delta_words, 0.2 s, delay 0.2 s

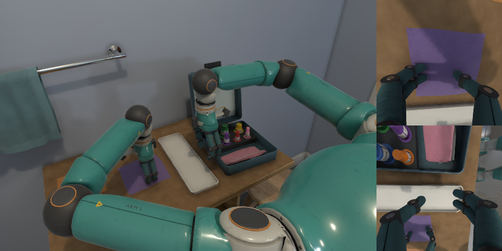R 34 495 629, 1 100 -1, 48 -1 -88, 53, tips 0 -36 145, 12 35 147, -12 35 147. L -173 571 617, -7 99 13, -47 -15 87, 52, tips 0 36 145, 12 -34 146, -12 -32 146. Camera 593, -3 54 84, 100 5 0

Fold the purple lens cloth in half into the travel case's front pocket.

R right 0 open 1t500500500i500500500m500500500 L right 12 down 5 near 24 tipaway 0 open 11t500500500i500493502m500487501
